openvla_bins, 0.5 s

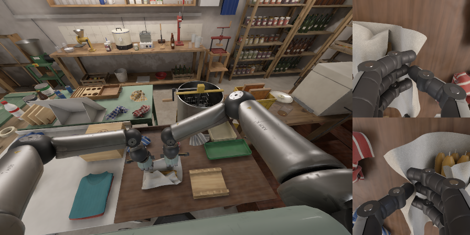R -30 261 729, -3 51 86, 12 85 -51, 0, tips 0 -5 143, 23 3 144, 0 11 147, -23 4 145. L -169 274 713, -3 52 86, -11 -85 51, 0, tips 0 5 142, 23 -3 144, 0 -11 147, -23 -4 144. Base. Camera 818, 0 -69 -73

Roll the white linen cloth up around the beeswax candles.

131 145 109 143 127 129 0 128 128 128 128 128 128 128 128 128 128 128 128 131 144 109 143 127 129 0 128 128 128 128 128 128 128 128 128 128 128 128 128 128 128
